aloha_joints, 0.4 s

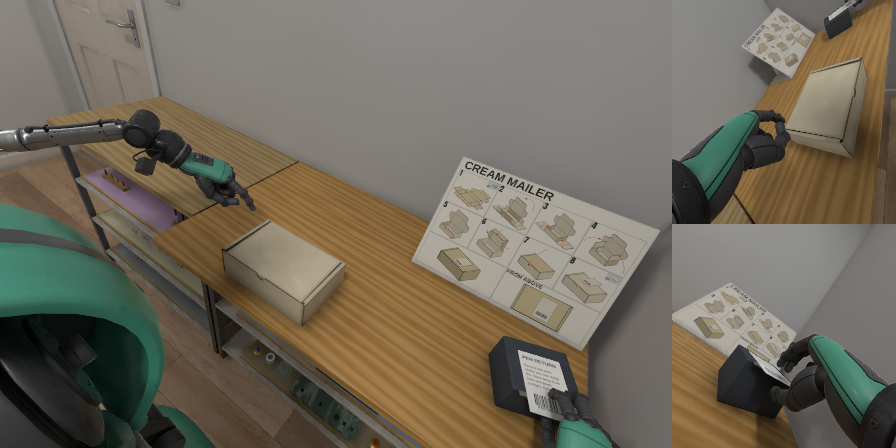R joints 13 31 34 57 122 -53 -104, 531 -569 840, 82 11 -56, 55 9 83, 30, tips 15 24 124, 24 69 125, 6 69 125, -10 40 66, -21 39 60. L joints 21 58 -26 125 57 -54 3, 453 155 892, 13 -11 -99, -74 65 -17, 0, tips 33 -78 94, 29 -110 121, 5 -40 64, -10 -37 58, -22 -37 55. Torso joints 257. Base. Camera 96 -361 1354, 67 41 -62, 60 -79 14
[0.359, 1.017, -0.459, 2.187, 0.995, -0.934, 0.055, 0.00, 0.033, -0.078, 0.094, 0.029, -0.110, 0.121, 0.005, -0.040, 0.064, -0.010, -0.037, 0.058, -0.022, -0.037, 0.055, 0.221, 0.539, 0.601, 0.990, 2.125, -0.934, -1.813, 0.31, 0.015, 0.024, 0.124, 0.024, 0.069, 0.125, 0.006, 0.069, 0.125, -0.010, 0.040, 0.066, -0.021, 0.039, 0.060, 0.257, 0.000, 0.000, 0.000]

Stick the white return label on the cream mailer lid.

[0.359, 1.017, -0.459, 2.187, 0.995, -0.934, 0.055, 0.00, 0.033, -0.079, 0.095, 0.029, -0.110, 0.122, 0.005, -0.040, 0.065, -0.010, -0.038, 0.058, -0.022, -0.037, 0.055, 0.221, 0.539, 0.601, 0.991, 2.126, -0.934, -1.813, 0.17, 0.015, 0.031, 0.124, 0.024, 0.061, 0.125, 0.006, 0.060, 0.125, -0.010, 0.041, 0.066, -0.021, 0.039, 0.059, 0.257, 0.000, 0.000, 0.000]
